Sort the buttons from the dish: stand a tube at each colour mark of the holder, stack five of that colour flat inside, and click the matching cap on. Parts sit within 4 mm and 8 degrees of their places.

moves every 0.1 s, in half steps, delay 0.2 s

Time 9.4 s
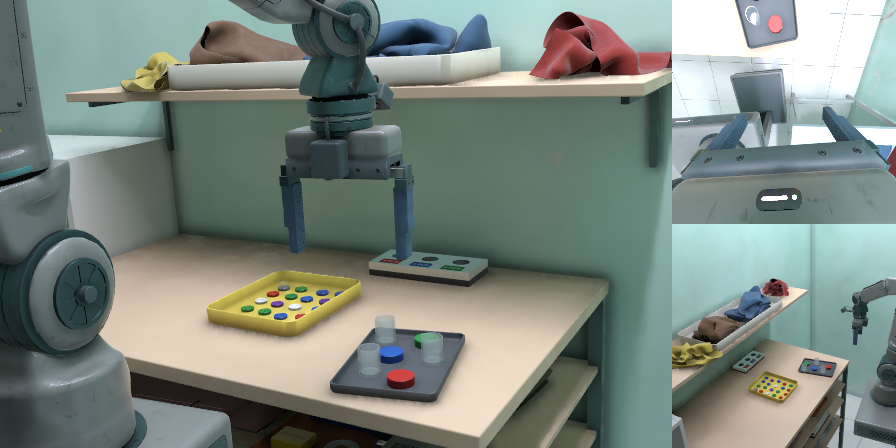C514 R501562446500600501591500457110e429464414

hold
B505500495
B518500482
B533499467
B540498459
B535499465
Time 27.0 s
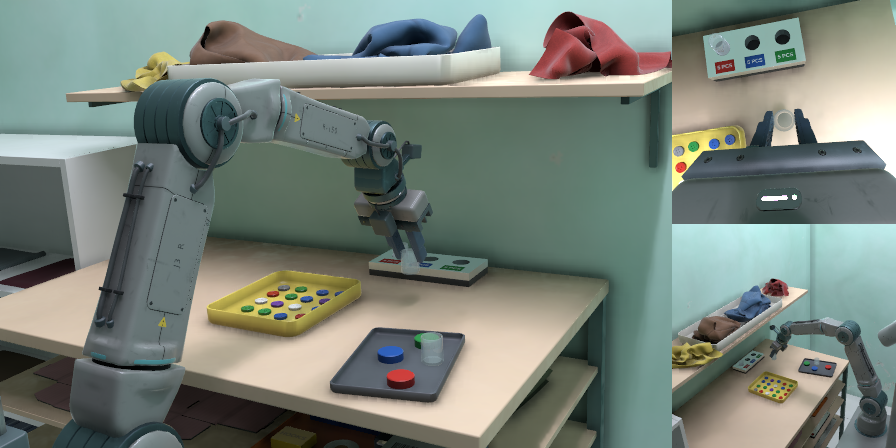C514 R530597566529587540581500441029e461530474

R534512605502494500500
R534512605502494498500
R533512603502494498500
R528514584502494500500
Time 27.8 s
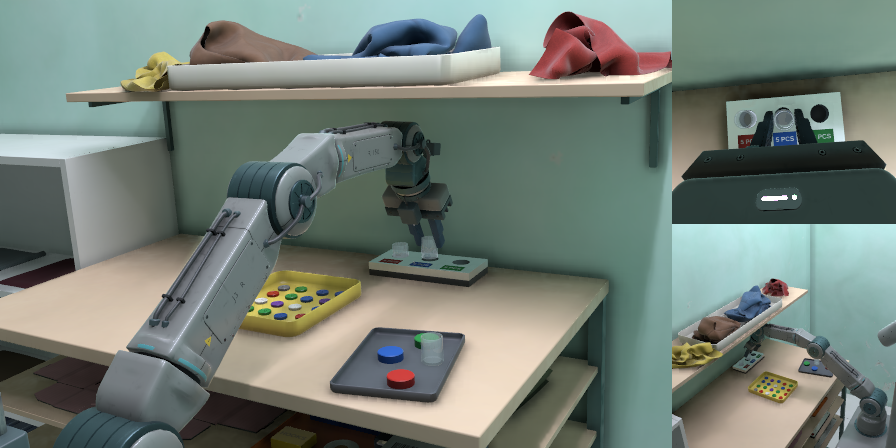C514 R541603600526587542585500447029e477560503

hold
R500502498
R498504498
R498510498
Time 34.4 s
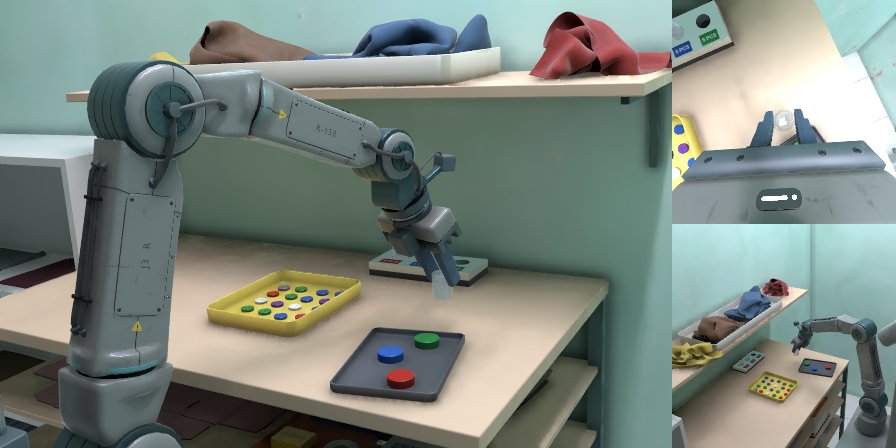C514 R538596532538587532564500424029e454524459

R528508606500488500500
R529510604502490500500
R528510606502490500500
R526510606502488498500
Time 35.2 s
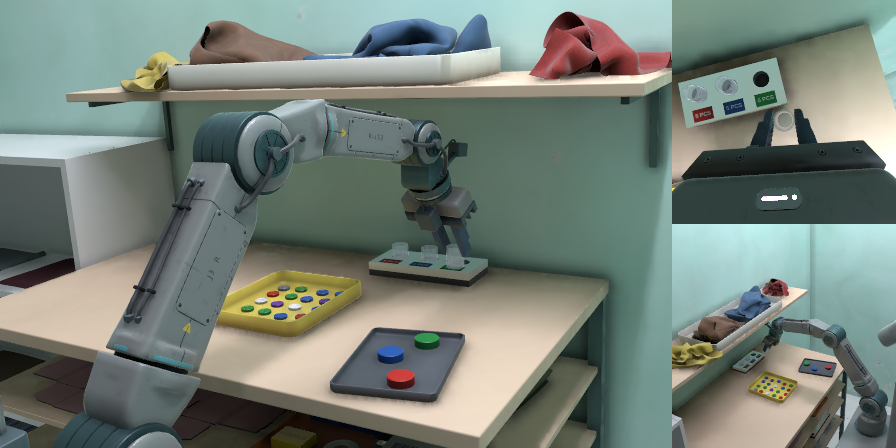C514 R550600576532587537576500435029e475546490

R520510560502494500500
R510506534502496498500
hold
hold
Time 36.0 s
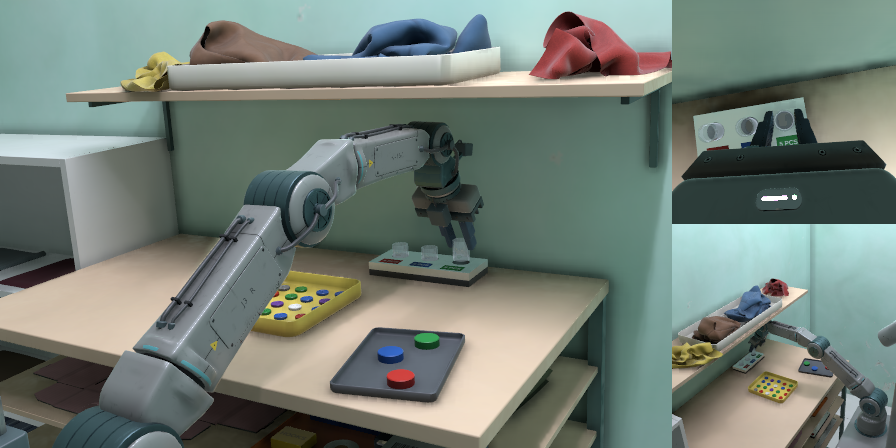C514 R554602592530586540580500440029e482561500

R498518500
R500520500
R500518498
R500510500
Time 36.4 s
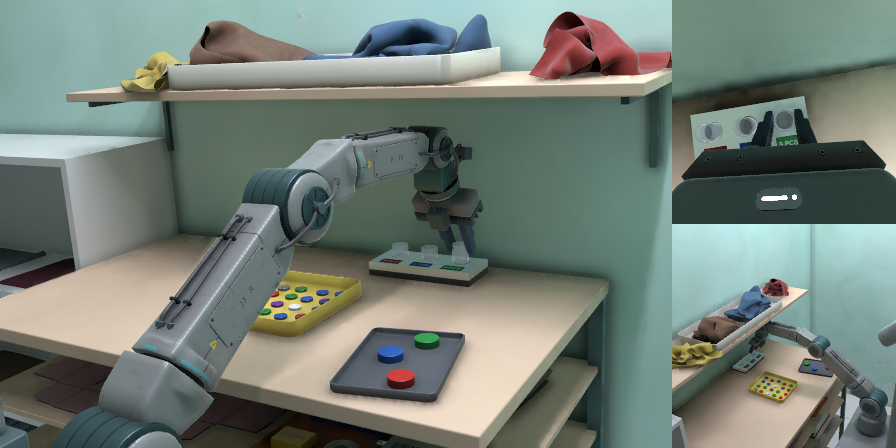C514 R554605592530586540580500440029e482560500

R500504500
hold
hold
R500500500500500500509
hold
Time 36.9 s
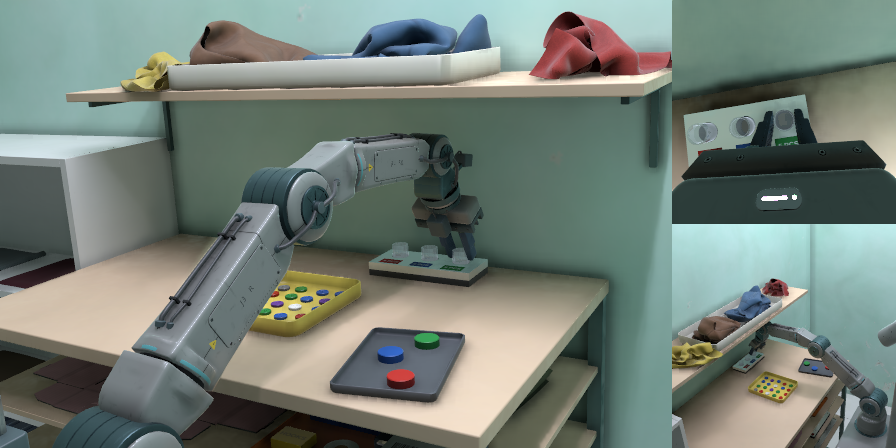C514 R554607592530586540580500440029e482560500

hold
hold
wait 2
R500480500
R500462500
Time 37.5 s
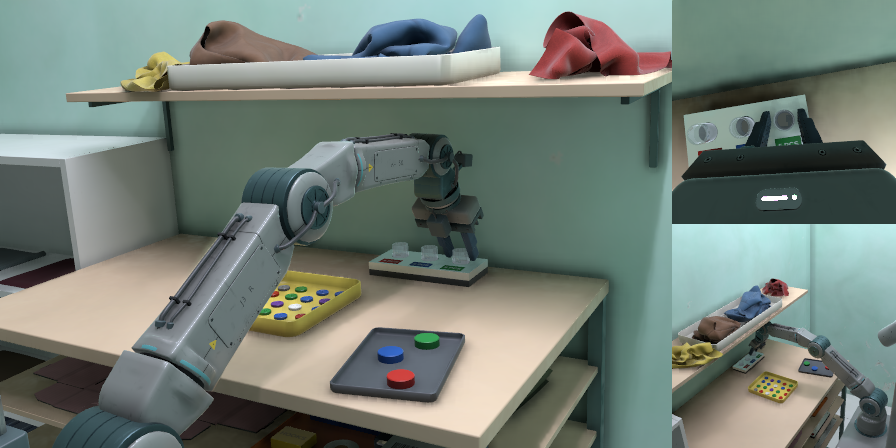C514 R554607592530586540580500440038e482560500

R500466498
hold
hold
hold
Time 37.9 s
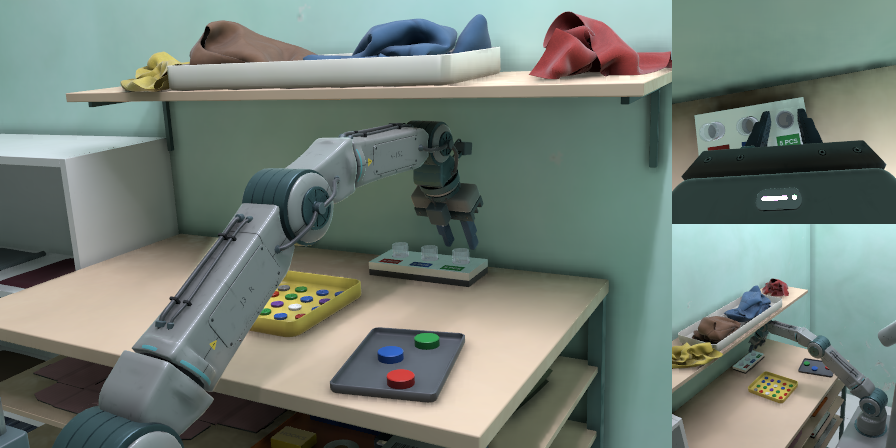C514 R554602592530586540580500440038e482560500

R478492488500500500489
R454484472
R427478455
R410486444
R401494438
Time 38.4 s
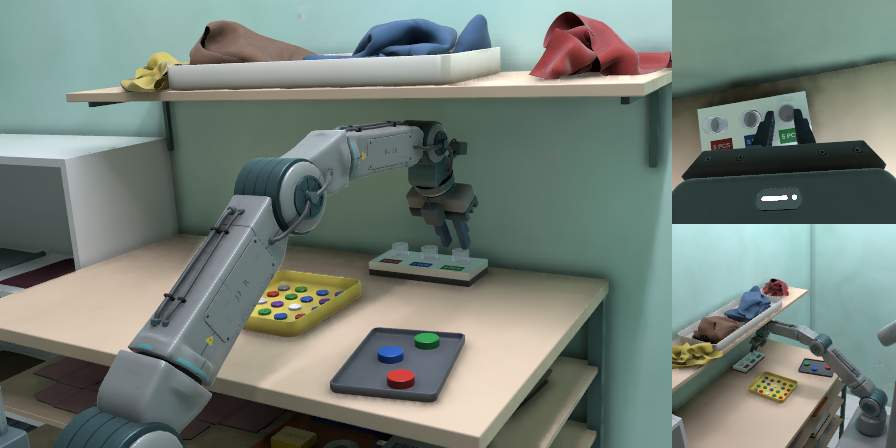C514 R548600588531586540580500440027e475549494

R400496434
R402502434498500502500
R399504436
R399508438
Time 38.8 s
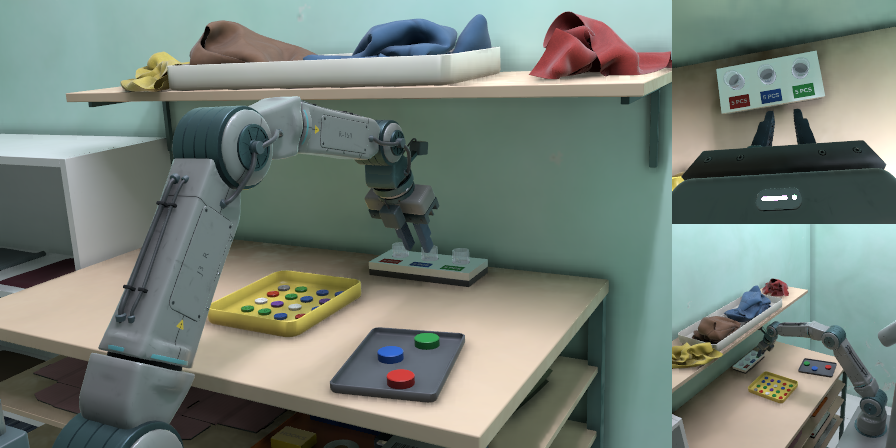C514 R529599576531586541580500440027e460533479

R401510438
R401512436498500500500
R403514437
R401516436
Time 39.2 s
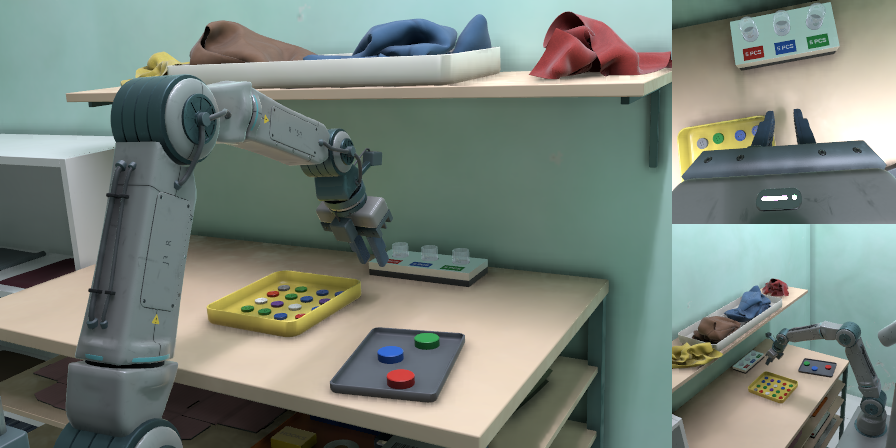C514 R508600563530586540580500440027e448524465

R405520439
R421524450
R443526464
R469518480
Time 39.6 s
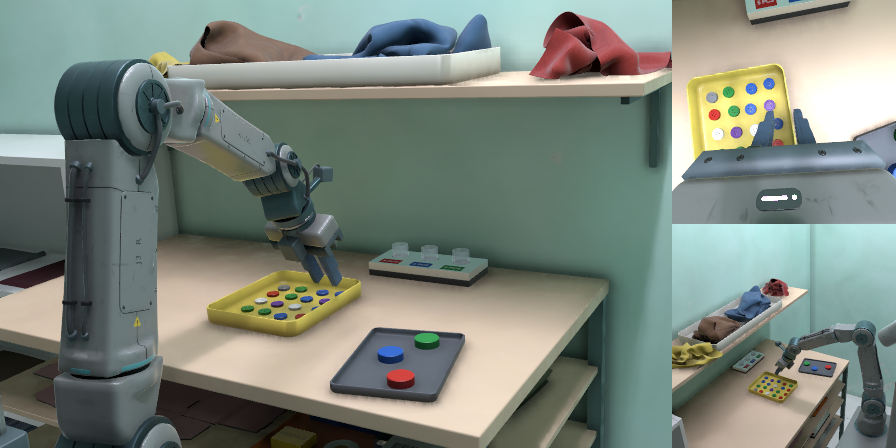C514 R489604551531586540580500440027e440520451

hold
hold
hold
R502502502
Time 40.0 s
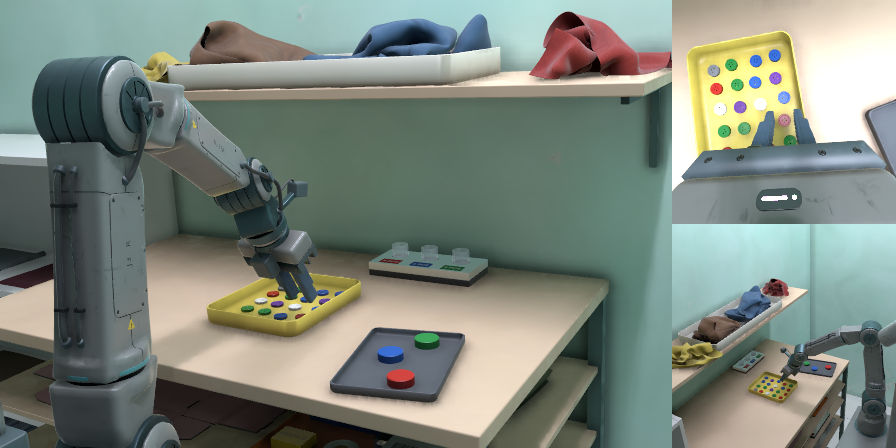C514 R483607547530587540580500439027e439520448

R501508504
R501524504
R500536502
R500534500
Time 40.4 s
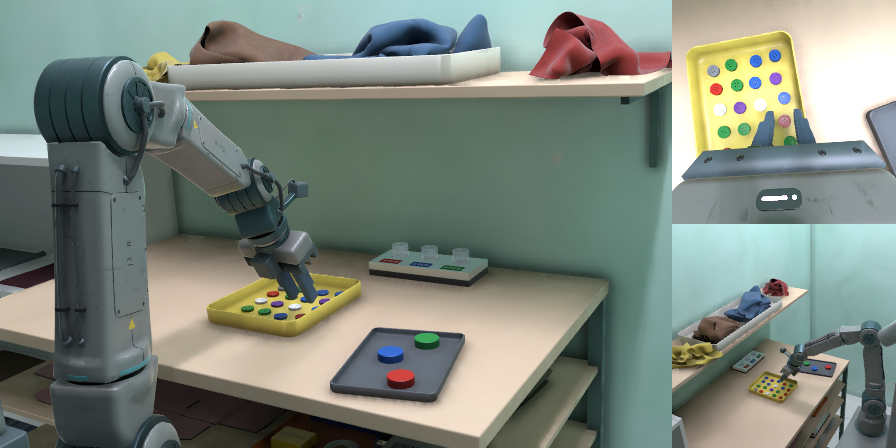C514 R483608548530587540580500439027e439520450

R500522500
R500510498
hold
hold
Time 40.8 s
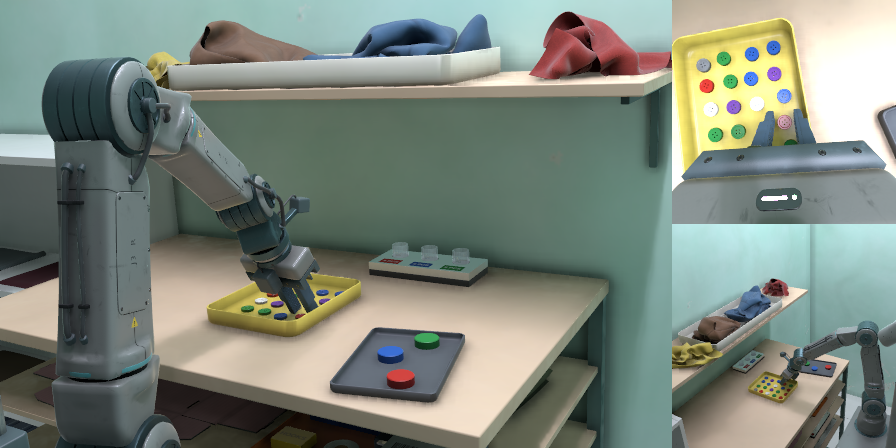C514 R483614548530587540580500439027e440521452

hold
R500500500500500500492
hold
hold
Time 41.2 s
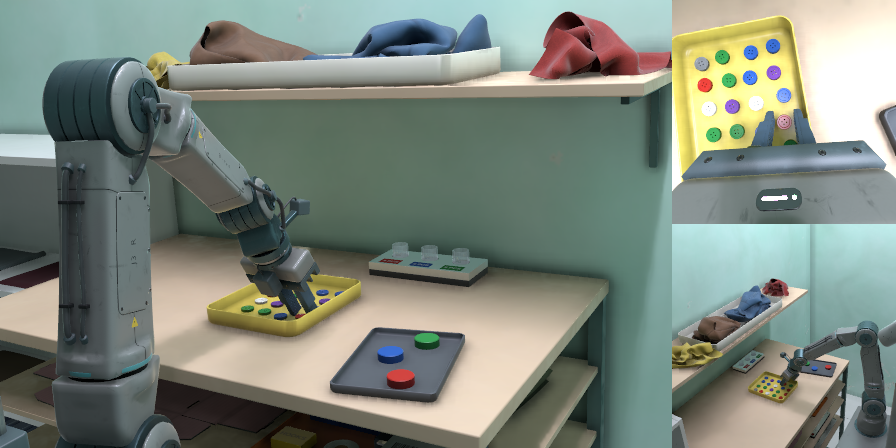C514 R483614548530587540580500439021e440521452

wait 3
R510474514500498500500
R521448530
R538440551500496500500
R551452570500494500500
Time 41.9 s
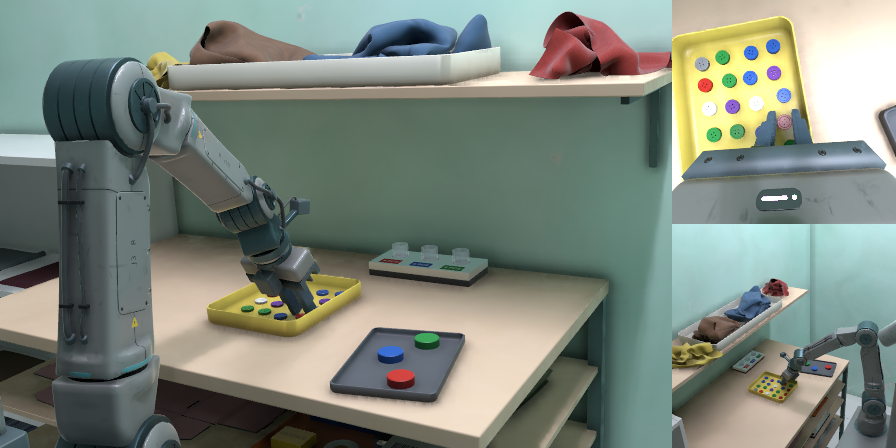C514 R484611549530587540580500440021e440521453

R561466584500492500500
R564474588500492500500
R563482590500494500500
R565486591502494500500
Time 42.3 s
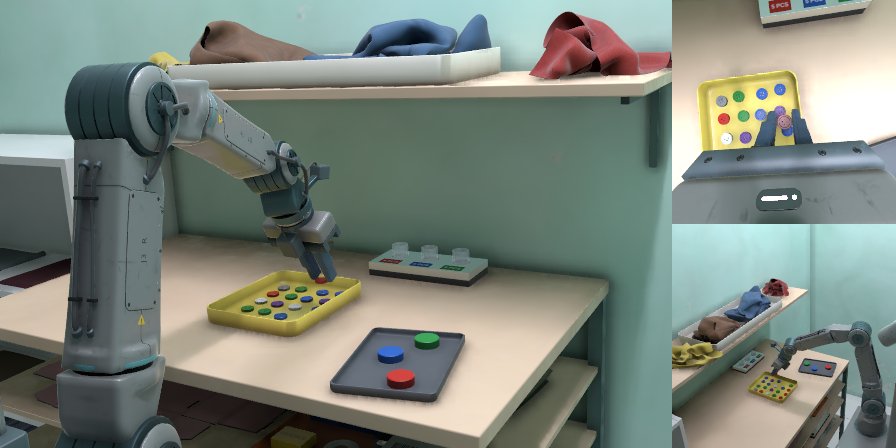C514 R495602564528587541583500444021e446524465

R566492589502492500500
R566494589502492500500
R565500591502492500500
R565502591502494498500
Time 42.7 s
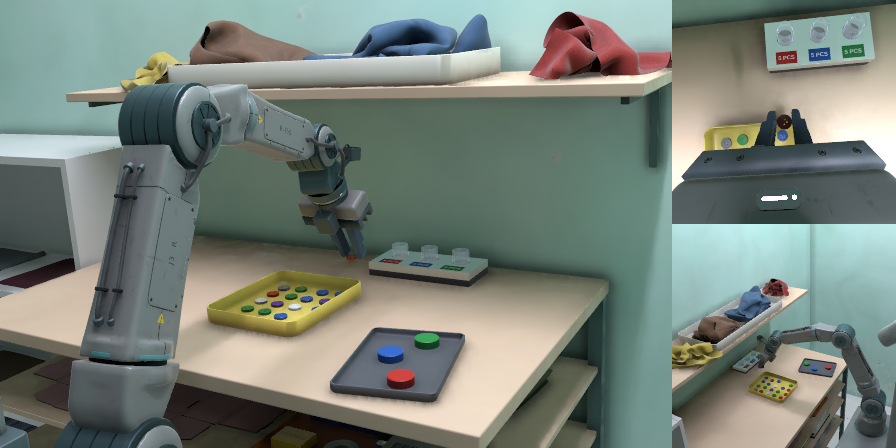C514 R508599582526587542585500448021e456533482

R568506589500494498500
R564506588500494500500
R554510572502494500500
R539512554
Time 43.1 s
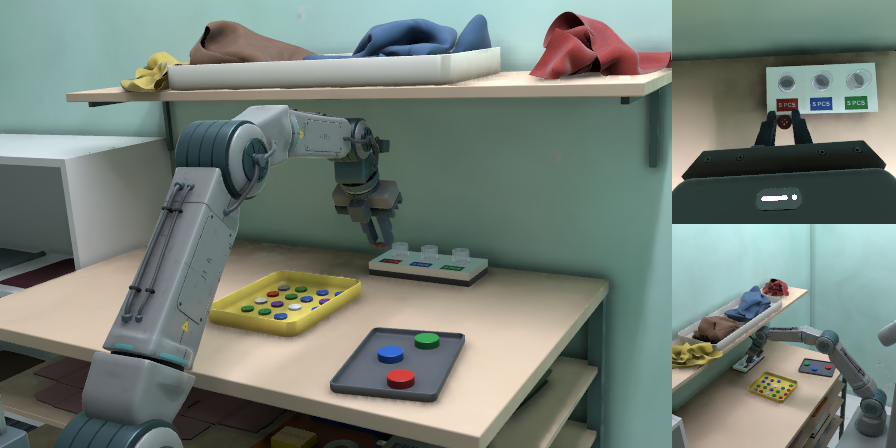C514 R521600600524587543588499452021e468551500

R519510530502498498500
R508510512
hold
R500500498
